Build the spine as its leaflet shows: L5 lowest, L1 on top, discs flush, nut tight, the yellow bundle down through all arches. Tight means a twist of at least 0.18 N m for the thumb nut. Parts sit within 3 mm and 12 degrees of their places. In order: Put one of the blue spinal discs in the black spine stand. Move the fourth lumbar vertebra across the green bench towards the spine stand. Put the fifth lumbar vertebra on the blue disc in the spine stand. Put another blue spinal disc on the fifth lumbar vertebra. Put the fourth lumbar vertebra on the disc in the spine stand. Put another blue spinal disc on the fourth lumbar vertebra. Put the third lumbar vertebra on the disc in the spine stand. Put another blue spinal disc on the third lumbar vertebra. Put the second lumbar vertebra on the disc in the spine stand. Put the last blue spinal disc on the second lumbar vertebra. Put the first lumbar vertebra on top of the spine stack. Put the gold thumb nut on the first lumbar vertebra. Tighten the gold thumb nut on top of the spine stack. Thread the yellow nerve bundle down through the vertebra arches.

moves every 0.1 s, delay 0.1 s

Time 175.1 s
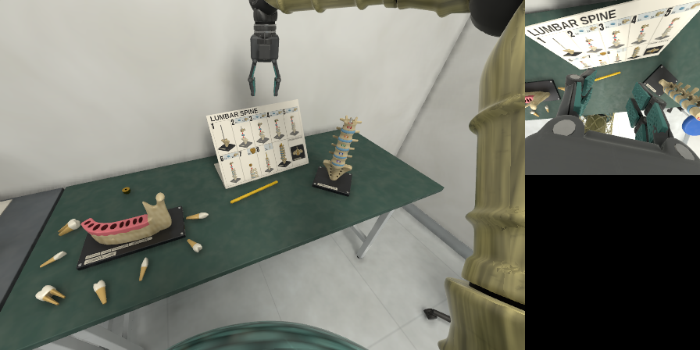C540 R504550425500600500600500496062e589492334 E494540

B503500551
B502500539
R502499499 B502500525
hold
R503500500
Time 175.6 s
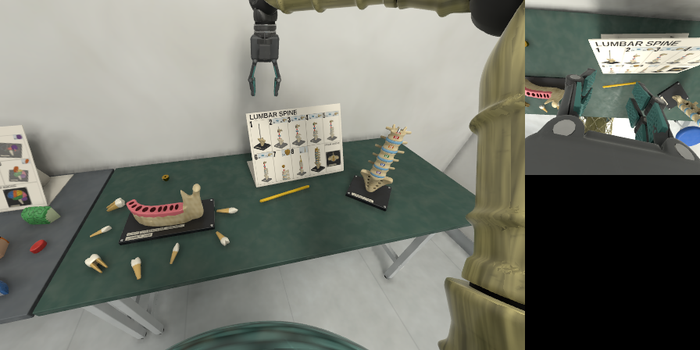C540 R504550425500600500600500496062e587492336 E494540

hold
hold
hold
hold
hold
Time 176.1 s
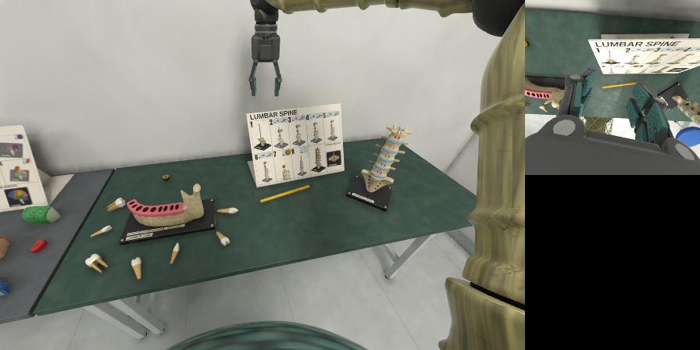C540 R505550425500600500600500496062e587492337 E494540

R493504496500498500500
R485511493500496500500
R474519488500494500500
R465526484500491500500e487505508
R460530483500489500500e483508511
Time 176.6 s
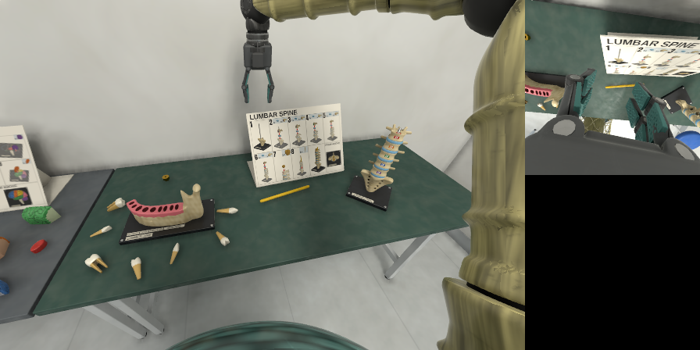C540 R497556421500600500600500503062e584492338 E494540

R459531484500489500500e480508512
R458531486500490500500e477509512
R457531487500490500500e474510513
R456531489500489501500e472512514
R456531491500489501500e471514514
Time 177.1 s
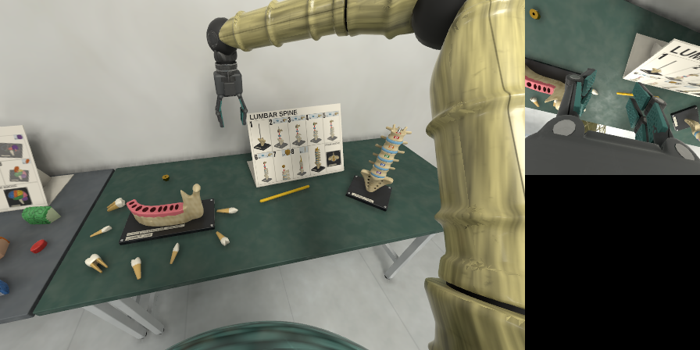C540 R474573414501600500597499523062e572497344 E494540

R457531492500489501500e469516514
R456531494500490501488e467517513
R455531495500490500500e465520513
R454531497501489500500e463521512
R455531499501489501500e462522511
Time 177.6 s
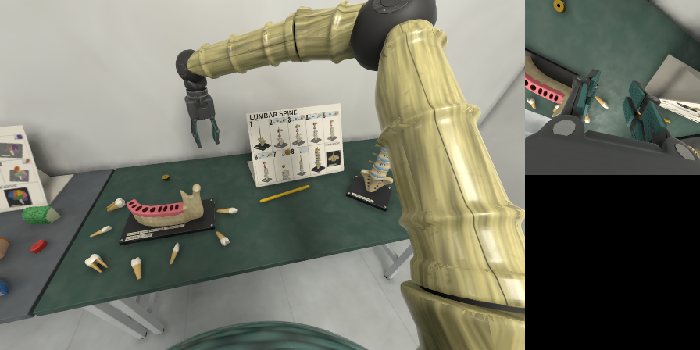C540 R450590410501600499591500542050e554506352 E494540

R456530500500490501500e462525510
R456530502500490501500e460527509
R455530504501490500500e459529507
R455530505501490500500
R455530506501490501500
